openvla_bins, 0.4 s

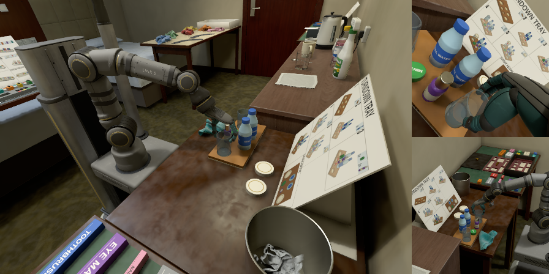R 62 -2 679, 6 81 58, 91 19 -36, 44, tips 12 11 105, 18 67 105, 3 67 106. Base. Camera 481, -7 -81 -58

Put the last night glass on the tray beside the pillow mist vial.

128 130 129 128 128 128 92 128 128 128 128 128 128 128 128 128 128 128 128
